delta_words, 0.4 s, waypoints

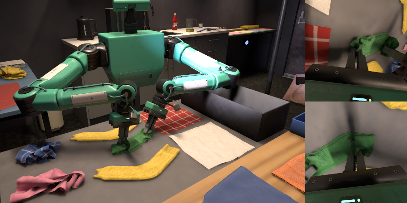R -129 501 771, -14 99 -8, -82 -16 -54, 5. L -32 511 857, -40 83 -39, -60 -56 -57, 6. Base. Camera 534, -1 40 92, 100 2 0

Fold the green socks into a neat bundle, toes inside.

R right 0 tipaway 0 close 5 L right 0 tipaway 0 close 6 B500500500
